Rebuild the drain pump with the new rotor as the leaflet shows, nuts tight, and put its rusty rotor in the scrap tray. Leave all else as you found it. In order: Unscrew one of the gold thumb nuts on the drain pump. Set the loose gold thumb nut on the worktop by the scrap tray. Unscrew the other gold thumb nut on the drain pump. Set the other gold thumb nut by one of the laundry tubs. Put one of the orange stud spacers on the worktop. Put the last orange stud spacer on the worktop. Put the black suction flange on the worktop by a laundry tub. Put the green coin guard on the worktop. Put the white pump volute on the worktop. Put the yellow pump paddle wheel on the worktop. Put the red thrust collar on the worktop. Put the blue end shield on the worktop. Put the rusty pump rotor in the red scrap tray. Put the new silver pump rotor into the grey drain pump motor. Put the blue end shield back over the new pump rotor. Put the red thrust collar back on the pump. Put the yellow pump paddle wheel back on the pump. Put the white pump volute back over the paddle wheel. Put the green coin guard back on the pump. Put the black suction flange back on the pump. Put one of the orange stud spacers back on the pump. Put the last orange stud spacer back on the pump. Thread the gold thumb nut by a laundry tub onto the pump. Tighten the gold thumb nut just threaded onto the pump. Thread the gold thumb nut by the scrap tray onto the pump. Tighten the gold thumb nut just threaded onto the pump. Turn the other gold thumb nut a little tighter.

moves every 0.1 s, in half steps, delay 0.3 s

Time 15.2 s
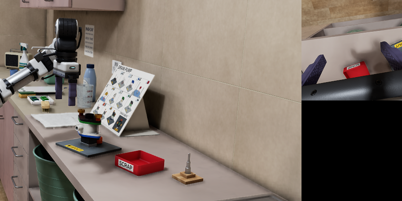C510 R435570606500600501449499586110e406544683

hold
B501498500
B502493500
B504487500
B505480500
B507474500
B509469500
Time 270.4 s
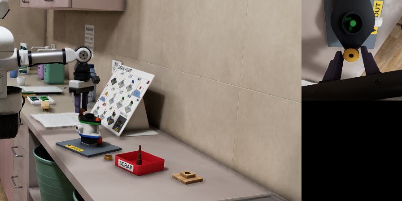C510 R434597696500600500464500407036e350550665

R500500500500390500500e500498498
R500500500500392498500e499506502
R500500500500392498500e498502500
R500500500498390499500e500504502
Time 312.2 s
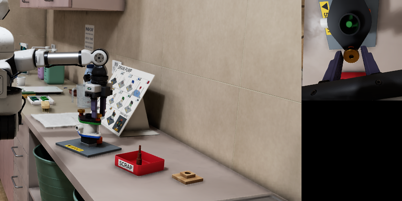C510 R453597678500600500548500588036e365549670

hold
R501500498500500500500
hold
hold
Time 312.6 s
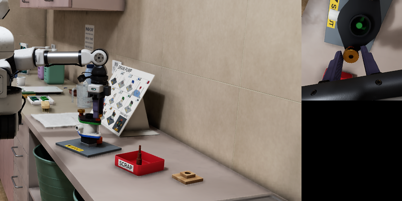C510 R453597678500600500525500597036e364548669

R500500502
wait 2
R500500502500546500500
R500500502500592500500
R500500502502610500500e507546521
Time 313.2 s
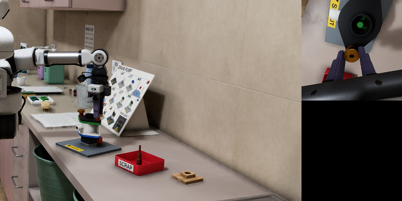C510 R453597678500600500525500597027e365548669

R500500502502610500500
R500500502502610500500
R500500502502610500500e500518506
R500500502502610500500e500506502
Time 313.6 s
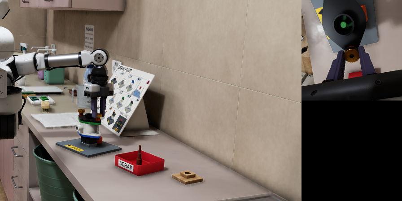C510 R453597678500600500579500562027e365554672

R500500502502610500500e498496499
R499500502502612500500e498496499
R499500502502610500500e498504500
R499500502502610500500e498498499
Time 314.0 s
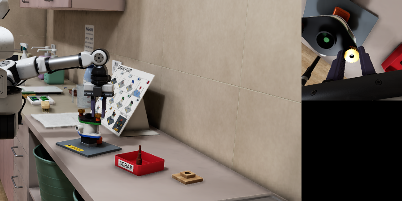C510 R453597678500600500599500484027e366559674

R499500502502610500500
R499500502502610500500e500496498
R499500502502610500500e500498498
R499500502502610500500e500496498
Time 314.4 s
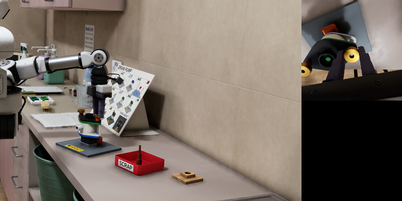C510 R454597678500600500555500416027e366559674

R499500502502610501500e500498500
R499500502502610500500e497492497
R499500502502610500500e497494497
R499500502504610499500e498504500
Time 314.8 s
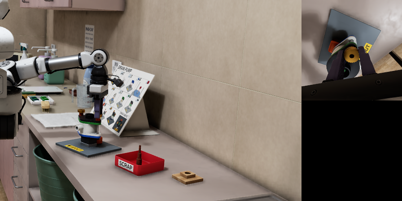C510 R454597678500600499475499403027e366559674

R499500502504610499500e498498499
R499500502502610500500
R499500502502610500500e498496499
R499500502502612500500e498496499
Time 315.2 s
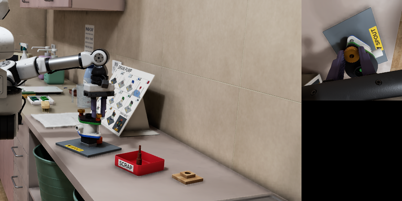C510 R453597678500600499412500453027e366559674

R499500502502610500500e498496499
R499500502502610500500e496500499
R499500502502610500500
R499500502502610500500e504522507
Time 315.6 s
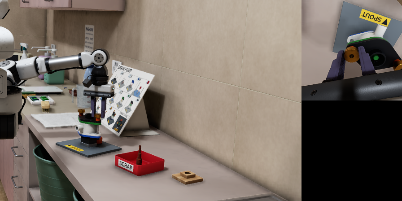C510 R453597678500600500406500533027e366559674

R500500502502604500510e500500500
R500500502502564500509
R500500502502522500500e497490497
hold
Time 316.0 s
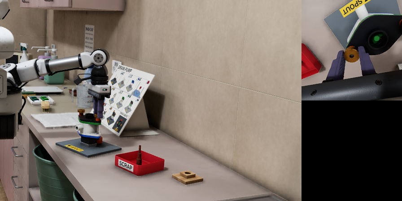C510 R453597678500600500460500592027e367562675

R498500500500500500500
hold
hold
hold
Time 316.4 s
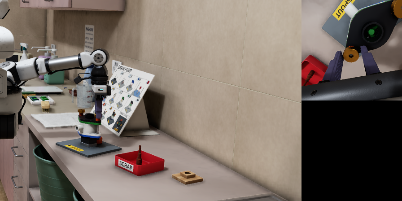C510 R453597678500600500478500598036e366560675

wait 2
R500500500500454500500
R500500500500410500500
R500500500500394500500
R500500500498392500500e494458483
R502500500498390499500
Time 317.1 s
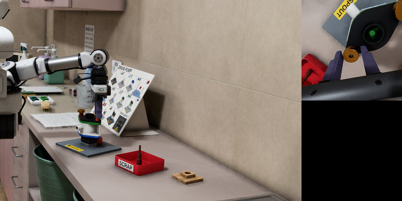C510 R453597678500600500465500594036e366559674

R500500500500390498500e498484492
R500500500500390500500e499494496
R500500500498392500500e500504502
R500500500498392500500e500496498
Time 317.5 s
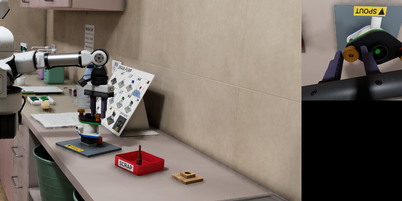C510 R453597678500600500408500540036e365551671

R500500500500390500500e500504502
R500500500500390500500
R500500500500392498500e499506502
R498498500500392500500
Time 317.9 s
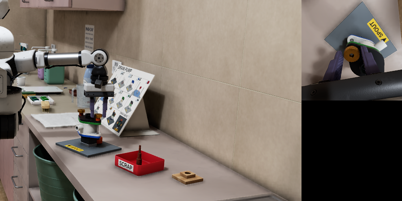C510 R453597678500600500408500460036e365550670

R500500500498390500500e500506502
R500500500500390500500e500502500
R500500500500392498500e499506502
R500500500500392498500e498496499
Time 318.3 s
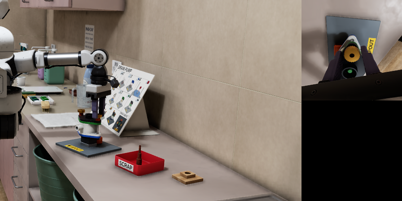C510 R453597678500600500466500406036e365550670

R500500500498390500500e500504502
R500500500498390500500e501496498
R500500500500392500500e500504502
R500500500500392500500e500496498
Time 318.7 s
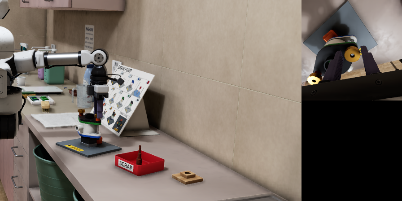C510 R453597678500600500546500411036e364550670

R500500500500390500500e500504502
R500500500500390500500e500496498
R500500500498392500500e500502502
R500500500498392500500e500496498
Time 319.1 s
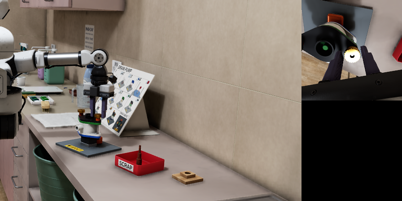C510 R453597678500600500596500473036e365550670

R500500500500390500500e500504502
R500500500500390500500e498496499
R500500500500398498464
R500500500500430500500e498484492
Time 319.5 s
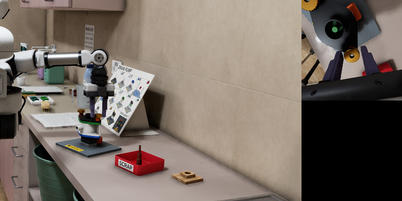C510 R453597678500600500585500552036e365550670

R500498500500466500500e502504501
R502500500500488500500
R500500500
hold
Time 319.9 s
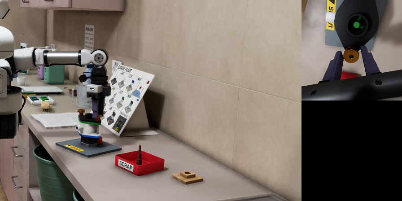C510 R453597678500600500532500595036e364547669

R500500502500500500500
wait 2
R500500502500546500500
R500500502500592500500
R500500502502610500500
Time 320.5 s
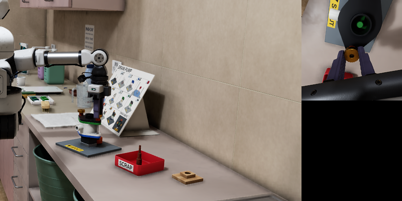C510 R453597678500600500526500597026e365548670

R500500502502612500500e507544519
R500500502502612500500
R500500502502610500500e501512504
R499500502502610500500
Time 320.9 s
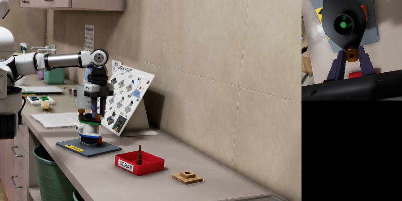C510 R453597678500600500579500561026e365554672

R499500502502610500500e496500499
R499500502502610500500e498496499
R499500502502610500500e498502500
R499500502501610498500e493498498
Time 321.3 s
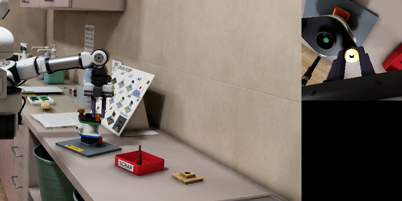C510 R453597678500600499599500483026e366559674

R499500502501610498500e498498499
R499500502502610500500e495494497
R499500502502610500500
R499500502502610500500e498498499
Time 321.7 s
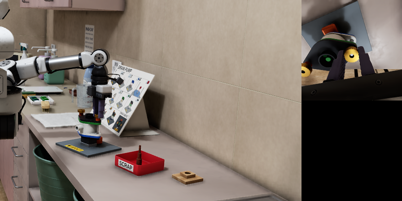C510 R453597678500600500554500416026e366559674

R499500502502610500500e498498499
R499500502502610500500e498496499
R499500502502610500500e498498499
R499500502502610500500e498504500
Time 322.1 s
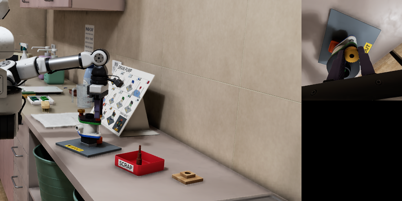C510 R453597678500600500475500403026e366559674

R499500502502610500500e498498499
R499500502502610500500
R499500502501610498500e495496497
R499500502501610498500e495496497
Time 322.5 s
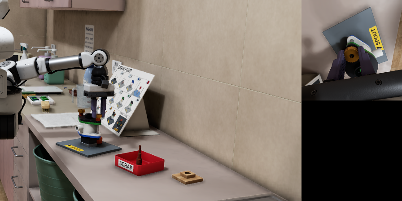C510 R453597678499600499412499453026e367559674

R499500502501610498500e495490495
R499500502501610498500e496500499
R499500502501610498500
R500500502501610498500e499514504
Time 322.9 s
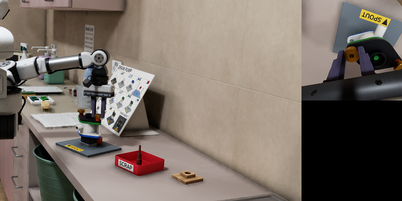C510 R453597678499600499406500533026e366559674

R500500502501602498511e498498499
R500500502501564498500
R499500502501524498500
hold
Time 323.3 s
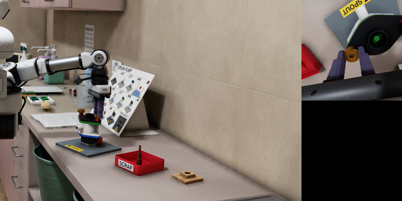C510 R453597678499600500460500592026e367561675

hold
hold
hold
hold
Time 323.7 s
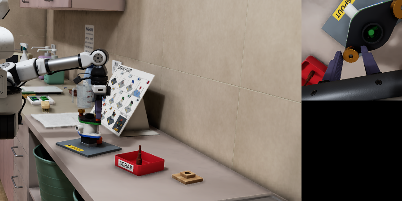C510 R453597678500600500479500598037e366561675

R500500500500454500500
R500500500498408500500
R500500500498390500500e494460485
R500500500500388500500
R502500500500388500500
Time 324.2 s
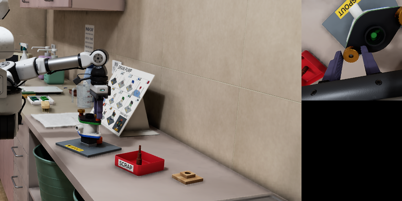C510 R453597678500600500457500590037e366560674

R500500500498390499500e498484492
R500498500498390499500e499490494
R500500500500390500500e500502502
R500500500500388500500
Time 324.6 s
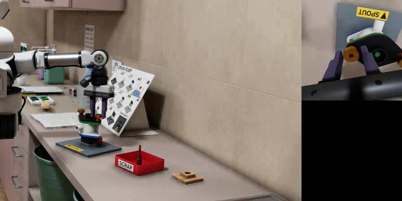C510 R453597678500600500404500528037e365551671

R500500500498388500500e500504502
R498500500498388500500e500502500
R500500500500390498500e500506502
R500500500500390500500e498496499
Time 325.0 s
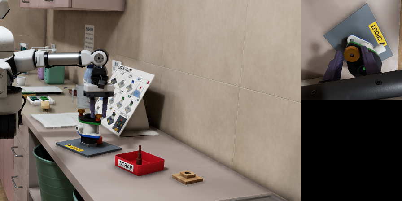C510 R453597678500600500415500448037e365550670

R500500500500390500500e500502502
R500500500500388500500e500496498
R500500500500388498500e500504500
R500500500500390498500e500502500
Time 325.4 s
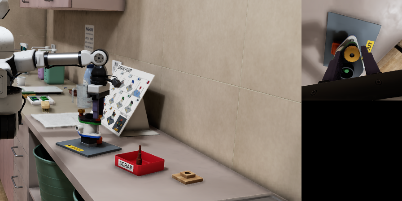C510 R453597678500600500481500402037e365550670

R500500500498390500500e501506504
R500500500498388500500e502500501
R500500500500396500463e500506502
R500500500500428500500
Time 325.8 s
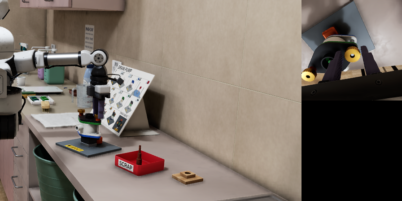C510 R453597678500600500560500420037e364550670

R500500500500464500500
R500500500500488500500
hold
hold
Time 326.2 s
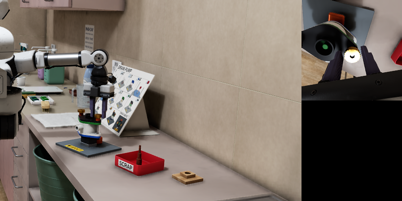C510 R453597678500600500596500471037e365551671

hold
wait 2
R498500500500538500500
R498500500500576500500
R498502500500590500500
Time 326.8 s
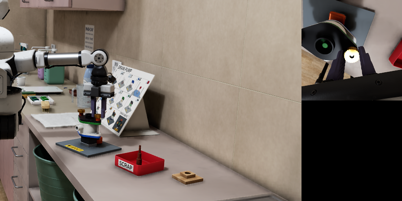C510 R453597678500600500596500474027e365550670

R498502500500590500500
R498502500502592500500
R498502500502592500500e501516506
R498502500502592501500e500504502
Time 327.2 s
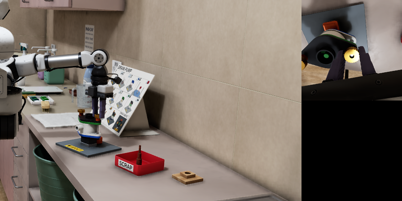C510 R454597678500600500571500429027e365555672

R496502501502590501500
R497502503502578501500e502498500
R497502503502566501500e497486495
R497502503502562501500
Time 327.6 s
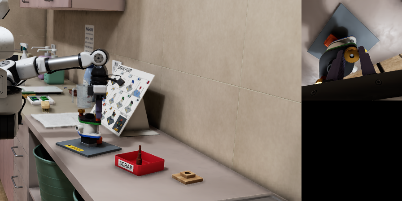C510 R454597678501600500510500401027e366559674

R497502503502560501500
R497502503502560501500e500506502
R497502503502560501500e497486495
R497502503502558500500e492486494
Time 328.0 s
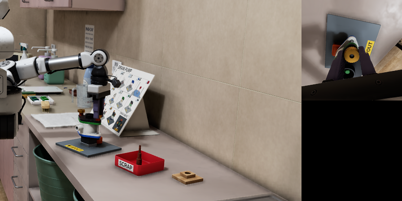C510 R454597678500600499461500408027e366559674

R497502503502554500500
R497502505502536501500
hold
R499502502502504500500
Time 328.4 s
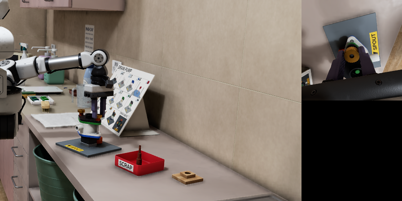C510 R454597678500600499427500432027e366559674

hold
hold
R499502502502522500500
R499502502502544500500e498496499
R499502502500552500500e497486495
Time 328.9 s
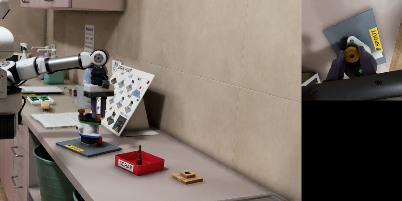C510 R454597678500600500420500440027e366560674

R500502500500548500500
R500500500500530500500
hold
hold
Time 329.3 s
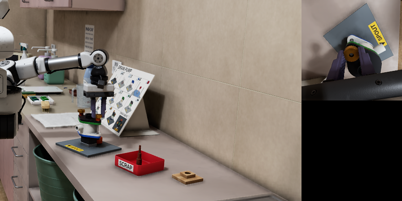C510 R453597678500600500407500462026e366559674

R500500500502522500500
R500502498502544500500e502504501
R500502498500552500500e497488495
R500502498500550500500e499484494
